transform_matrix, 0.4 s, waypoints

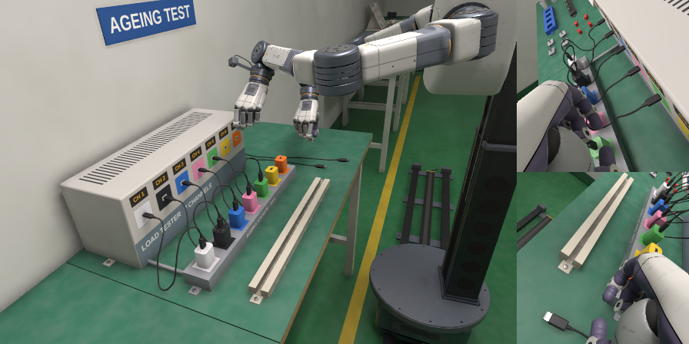R 461 103 104, -12 1 -99, 6 100 0, 11, tips 18 29 106, 17 65 108, 7 44 74, -10 41 65, -22 39 59. L 630 302 215, 12 -1 -99, -9 -100 0, 10, tips 18 -29 107, 17 -65 108, 6 -44 74, -10 -40 66, -21 -39 59. Base. Camera 243 1202 608, 32 -81 -49, -94 -33 -7
right matrix: -0.991 0.060 -0.122 0.461 0.059 0.998 0.008 0.103 0.122 0.001 -0.993 0.104; gripper: 0.011; thumb: 0.018 0.029 0.106; index: 0.017 0.065 0.108; middle: 0.007 0.044 0.074; ring: -0.010 0.041 0.065; little: -0.022 0.039 0.059
left matrix: 0.988 -0.093 0.121 0.630 -0.093 -0.996 -0.011 0.302 0.122 -0.001 -0.993 0.215; gripper: 0.010; thumb: 0.018 -0.029 0.107; index: 0.017 -0.065 0.108; middle: 0.006 -0.044 0.074; ring: -0.010 -0.040 0.066; little: -0.021 -0.039 0.059
base: 0.000 0.000 0.000

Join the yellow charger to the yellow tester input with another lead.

right matrix: -0.991 0.060 -0.122 0.459 0.059 0.998 0.009 0.103 0.122 0.002 -0.993 -0.008; thumb: 0.017 0.028 0.107; middle: 0.007 0.044 0.075; ring: -0.010 0.041 0.066; little: -0.021 0.039 0.059
left matrix: 0.988 -0.094 0.121 0.630 -0.093 -0.996 -0.009 0.301 0.122 -0.002 -0.993 0.215; middle: 0.006 -0.044 0.075; ring: -0.010 -0.041 0.066
